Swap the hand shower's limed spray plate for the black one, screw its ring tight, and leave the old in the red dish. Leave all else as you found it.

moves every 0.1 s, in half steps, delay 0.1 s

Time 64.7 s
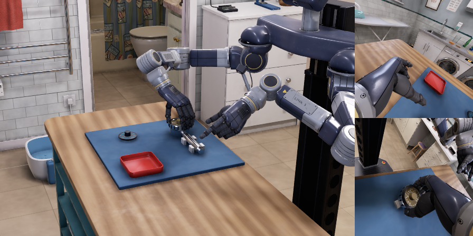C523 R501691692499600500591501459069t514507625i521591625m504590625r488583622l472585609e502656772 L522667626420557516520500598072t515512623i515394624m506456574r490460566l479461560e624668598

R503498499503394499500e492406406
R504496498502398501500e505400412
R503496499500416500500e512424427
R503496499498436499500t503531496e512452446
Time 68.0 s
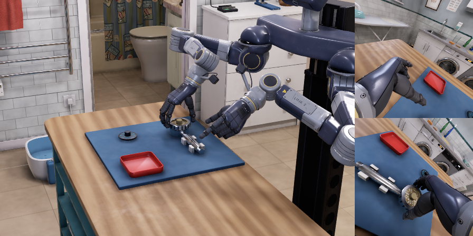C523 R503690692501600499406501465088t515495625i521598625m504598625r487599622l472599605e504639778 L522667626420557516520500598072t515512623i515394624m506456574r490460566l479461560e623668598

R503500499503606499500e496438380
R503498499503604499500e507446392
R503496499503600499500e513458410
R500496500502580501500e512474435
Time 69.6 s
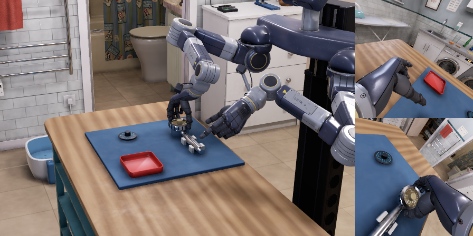C523 R503690691500600500432500573073t515504625i521591625m504591625r488587622l473589609e504623744 L522667626420557516520500598072t515512623i515394624m506456574r490460566l479461560e624668598

R501500505500414500500m500492499e485532566
R501500505500400500500t501530496i500478499m500490499r500498500l500499500e487546583
R500500504500398500500t501530496e493546604
R500500504498396499500e507546615
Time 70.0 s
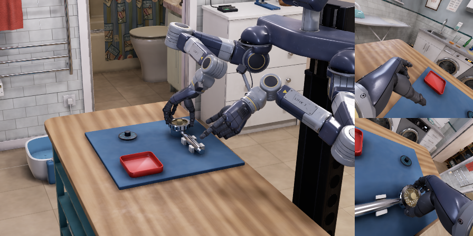C523 R503690692501600500402501518069t516507625i521591626m503590625r488586622l473587610e502629756 L522667626420557516520500598072t515512623i515394624m506456574r490460566l479461560e624668598

R500500504500396500500m501491499l499502499
R500500504500400500500
R501500503498404499500
R501500503498410499500
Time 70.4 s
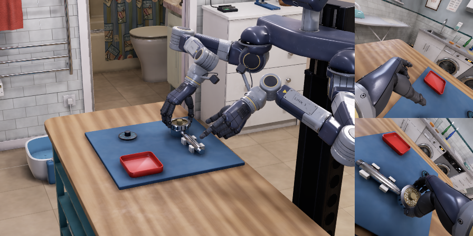C523 R502690692500600501417501445069t516507625i521591625m504590625r488586622l473584611e505639781 L522667626420557516520500598072t515512623i515394624m506456574r490460566l479461560e624668598

R501500503498414499500e530540558
R501500503498416499500t499530496
R499500502498416499500
R500500500500414500500
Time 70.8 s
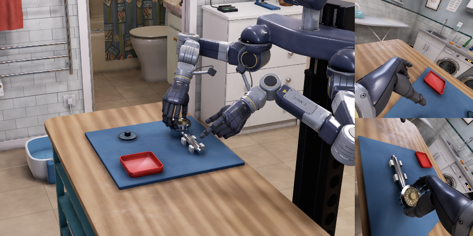C523 R502690692500600500467500406069t515507625i521591625m504590625r488586622l473584611e511648794 L522667626420557516520500598072t515512623i515394624m506456574r490460566l479461560e624667598

R500500500501408498500
R500500500501402498500
R500500500500398500500e468524434
R500500500500398500500
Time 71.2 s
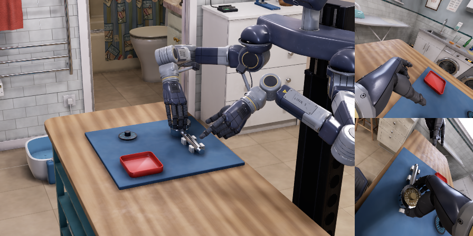C523 R502690692500600501536501407069t514507625i521591625m504591625r488586622l473584611e509658788 L522667626420557516520500598072t515512623i515394624m506456574r490460566l479461560e624668598

R501500498500396500500e464484413
R501500498500396500500e469472408
R501500498500396500500e476466405
R503500499500396500500e480438406
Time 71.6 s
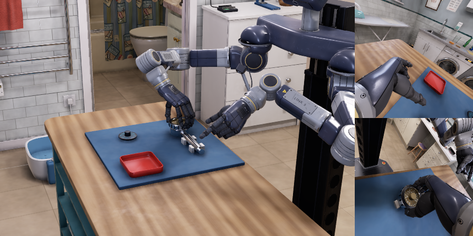C523 R501690692500600500591500459069t514507625i521591625m504591625r488586622l473584611e502656771 L522667626420557516520500598072t515512623i515394624m506456574r490460566l479461560e624668598

R503498499502396501500t502529496e493406409
R503496499499398502500e504400413
R503496499499414502500e511426429
R502496501500436500500e515440446
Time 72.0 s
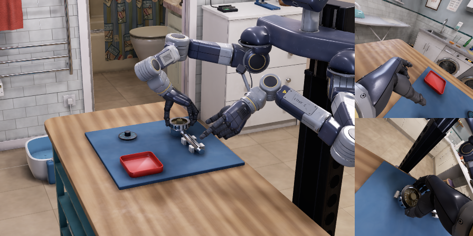C523 R502689691500600500594500534069t514507625i522591625m504590625r488586622l473584611e500639752 L522667626420557516520500598072t515512623i515394624m506456574r490460566l479461560e623668598

R502498501500464500500t504530496
R502498501500486500500e506486487
hold
hold
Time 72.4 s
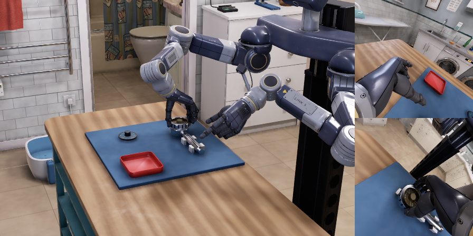C523 R502689691500600500583500555069t515507625i522591625m504590625r488586622l473584611e502630745 L522667626420557516520500598072t515512623i515394624m506456574r490460566l479461560e624668598

hold
R502494501500516500500 Lt500494502i500506502
R502488501500532500500 Lt500488501i500511501
R501482503500538500500e500494523 Li500512501
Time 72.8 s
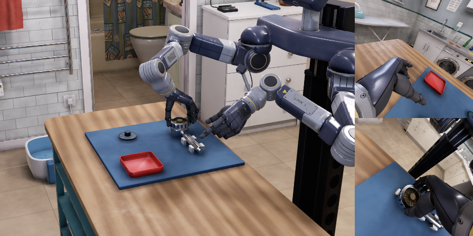C523 R502688691500600501588500548069t515507625i522591625m504590625r488586622l473584610e502630745 L522667626420557516520500598067t515509624i515398625m506456574r490460566l479461560e624668598

R501482503500538500500e502490524 L501500505t500489500i500511500
R503482502500538500500e502490524 L497502524499504497500t500489500i500512500
R502482504500536500500 L490504548498508496500t500488500i500512500
R494480517499530502500e499502537 L484506572497510493500t500493500i500505500e442486511
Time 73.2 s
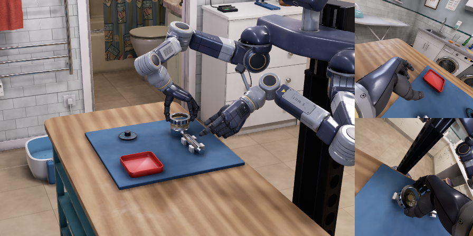C523 R502685691500600501598500521069t515507625i522591625m504590625r488586622l473585610e502628751 L521668629421558518522500598043t515494625i515415626m506456574r490460566l479461560e622667598

R485480536497524501500e498516550 L480510591496512491500t500491500i500507500m500500499r500500499l500500499e427480519
R476484563498522499500e497532566 L477512599496514491500t500499500i500503500m501500500e421482526
R468490583500524500500e501538578 L477510599496514491500t500497500e422484532
R464494593500524500500e509532581 L477510599496514491500t500494499i500508499e421486541
